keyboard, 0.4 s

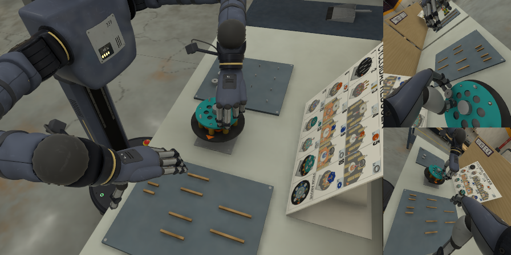R -142 515 330, 0 100 0, 78 0 63, 96, tips 15 -26 115, 21 119 115, 4 121 117, -12 121 113, -28 117 92. L 35 592 576, 0 100 1, 12 -1 99, 25, tips 15 -27 124, 24 -67 125, 6 -66 125, -10 -41 61, -21 -39 54. Base. Camera 707, -7 73 68, 100 9 0

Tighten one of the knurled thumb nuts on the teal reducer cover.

L> s1 q38 index -1 0 0 middle 0 -1 0 ring 0 1 2 little 0 0 1
